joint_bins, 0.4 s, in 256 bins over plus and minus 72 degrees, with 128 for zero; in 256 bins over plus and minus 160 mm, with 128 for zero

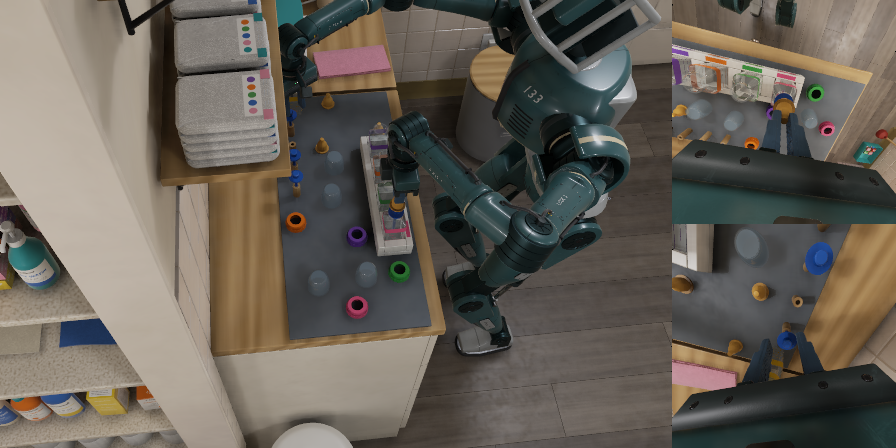R joints 99 14 -99 50 -79 90 -87, 607 -129 1013, -1 1 -100, 84 54 0, 34. L joints 123 46 -109 112 112 -87 62, 403 186 1076, 0 1 -100, -1 100 1, 10. Torso joints 400. Base. Camera 626 984 2290, -6 -52 -85, -100 9 1

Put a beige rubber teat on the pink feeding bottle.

127 127 127 121 127 128 124 80 128 128 128 128 129 128 128 15 128 128 128 128
